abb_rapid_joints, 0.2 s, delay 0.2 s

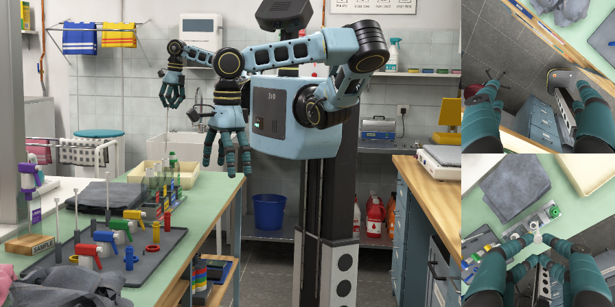R joints 71 128 -59 86 -79 101 -60, 165 -677 403, 9 -6 -99, -92 -38 -6, 9, tips 19 -13 130, 19 13 130, -19 7 129, -19 -7 129. L joints -14 126 15 105 -56 80 -69, 428 368 362, 0 0 -100, 0 -100 0, 112, tips 19 66 131, 19 -66 131, -19 -66 131, -19 66 131. Torso joints 839. Base. Camera 979 1504 599, -44 -88 -16, -90 44 2
T_ROB_R: MoveAbsJ [71.5,128.2,-58.7,86.1,-78.9,101.0,-59.6], vmax, fine, tool0;
T_ROB_R: g_MoveTo 9.3;
T_ROB_R: Set_thumb [18.9,-12.8,130.2];
T_ROB_R: Set_index [18.6,12.7,130.3];
T_ROB_R: Set_middle [-18.6,7.1,128.9];
T_ROB_R: Set_ring [-18.6,-6.6,129.0];
T_ROB_L: MoveAbsJ [-14.0,126.1,14.5,104.7,-56.4,79.5,-69.3], vmax, fine, tool0;
T_ROB_L: g_MoveTo 111.7;
T_ROB_L: Set_thumb [18.6,66.1,131.0];
T_ROB_L: Set_index [18.6,-66.1,131.0];
T_ROB_L: Set_middle [-18.6,-66.1,131.0];
T_ROB_L: Set_ring [-18.6,66.1,131.0];
Set_torso [839.1];
Set_base [0.0,0.0,0.0];

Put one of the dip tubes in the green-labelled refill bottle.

T_ROB_R: MoveAbsJ [65.6,125.2,-56.7,70.3,-82.4,102.0,-74.4], vmax, fine, tool0;
T_ROB_R: g_MoveTo 0.0;
T_ROB_R: Set_thumb [18.9,-8.5,128.6];
T_ROB_R: Set_index [18.6,5.2,127.6];
T_ROB_R: Set_middle [-18.6,4.9,128.0];
T_ROB_R: Set_ring [-18.6,-4.4,128.2];
